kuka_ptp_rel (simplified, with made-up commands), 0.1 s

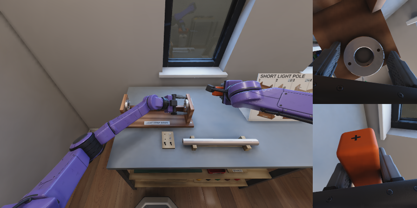R joints 163 57 24 127 -102 -70 -172, 559 -324 267, 79 -26 -55, 57 0 82, 46. L joints 60 11 116 71 86 41 89, 603 -164 124, 24 -91 -34, 82 0 57, 86. Torso joints 687. Base. Head 0 45. Camera 132 -1 606, 71 0 -71, 0 -100 0

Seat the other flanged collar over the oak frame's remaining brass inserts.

R: GRIP(36.2)
L: PTP_REL {A1 -0.29, A2 1.83, A3 0.11, A4 1.73, A5 0.22, A6 0.54, A7 -1.25}
